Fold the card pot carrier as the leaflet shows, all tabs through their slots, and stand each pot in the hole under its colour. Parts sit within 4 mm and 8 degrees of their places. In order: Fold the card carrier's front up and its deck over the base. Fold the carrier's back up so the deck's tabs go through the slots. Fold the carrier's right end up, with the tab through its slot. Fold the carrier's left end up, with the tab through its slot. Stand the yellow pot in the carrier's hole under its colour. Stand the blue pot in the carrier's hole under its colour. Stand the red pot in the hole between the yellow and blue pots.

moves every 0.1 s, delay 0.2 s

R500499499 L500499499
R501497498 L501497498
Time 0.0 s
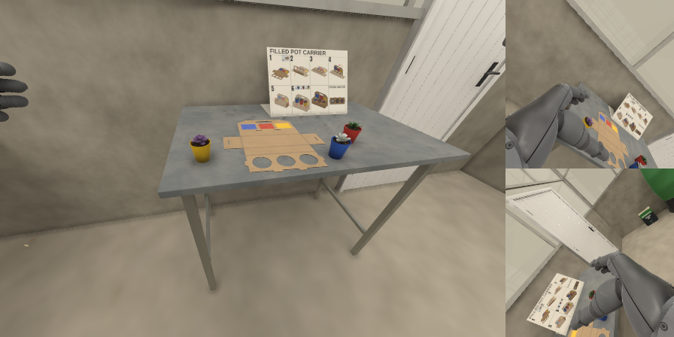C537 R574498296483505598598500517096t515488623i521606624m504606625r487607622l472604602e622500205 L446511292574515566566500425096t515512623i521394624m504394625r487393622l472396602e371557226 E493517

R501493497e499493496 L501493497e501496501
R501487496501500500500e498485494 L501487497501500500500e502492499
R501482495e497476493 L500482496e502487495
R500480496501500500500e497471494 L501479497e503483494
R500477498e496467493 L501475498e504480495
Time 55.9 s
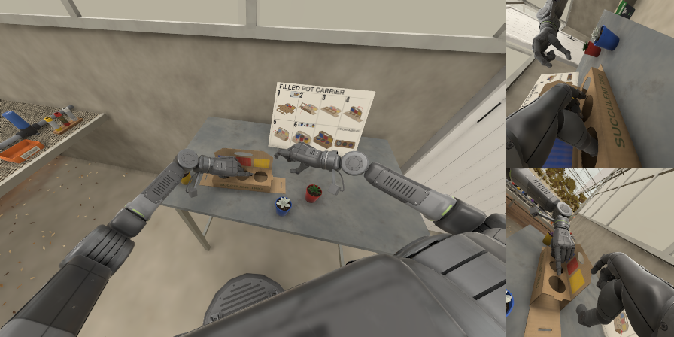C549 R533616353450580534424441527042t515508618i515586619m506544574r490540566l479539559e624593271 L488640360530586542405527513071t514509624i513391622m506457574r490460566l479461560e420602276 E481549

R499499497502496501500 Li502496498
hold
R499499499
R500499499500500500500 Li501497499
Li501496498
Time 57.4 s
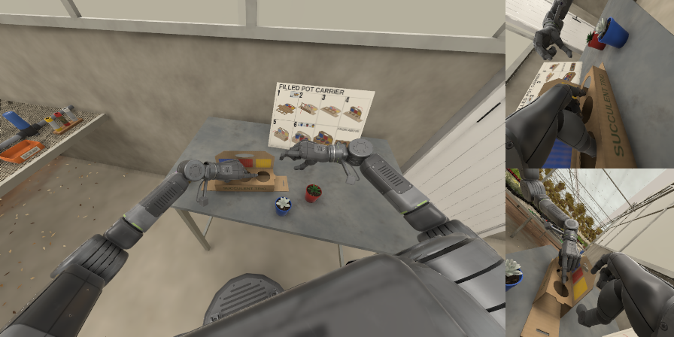C549 R539616357437576518423436497042t515508618i515586619m506544574r490540566l479539559e616600281 L493640356518586547404526490072t515508624i517385620m506457574r490460566l479461560e416606270 E481549

R506498514500486500500 L511499491501486499500
R504498510500490500500 L508499493500489499500
R502498506500493499500 L505499495500493500500
R501499502500496499500 L502499497500496500500i501496498
L501499498500498500500
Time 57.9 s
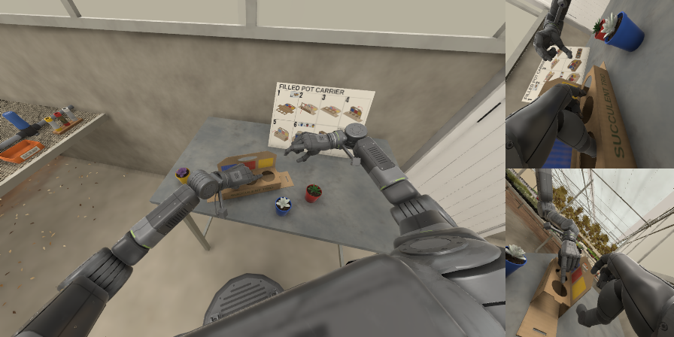C549 R542616363434575504426436481042t515508618i515586619m506544574r490540566l479539559e608599294 L498640352508586550408527470072t515508624i517386620m506457574r490460566l479461560e418612265 E481549

hold
hold
L499499499
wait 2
L498498498
hold
Lt500499501
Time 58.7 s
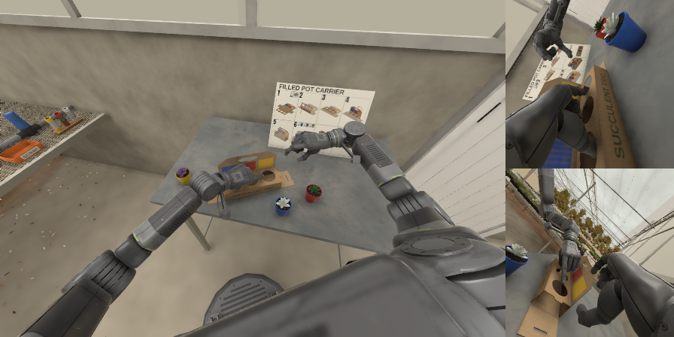C549 R543616363435576503425437480042t515508618i515586619m506544574r490540566l479539559e607599296 L498640352507586551409526468073t515508624i518384619m506457574r490460566l479461560e420613264 E481549

L500499499
hold
R500499498
R503505497 L499500500501502498500
R507512495 L499502501502505496500
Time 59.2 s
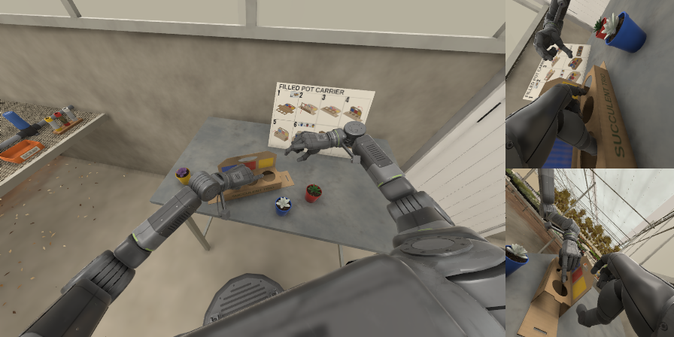C549 R543616363435576503425437480042t515508618i515586619m506544574r490540566l479539559e607599296 L498640352507586551409526468072t515507624i518384619m506457574r490460566l479461560e420613264 E481549

R512523492 L498503502502506495500
R513531490e503505490 L498502502503506495500
R506537490500497500500e496507496 L498503501503506495500
R498536492500494500500 L498502502503506495500
R493530495500494500500 L497503502502506495500t501500500
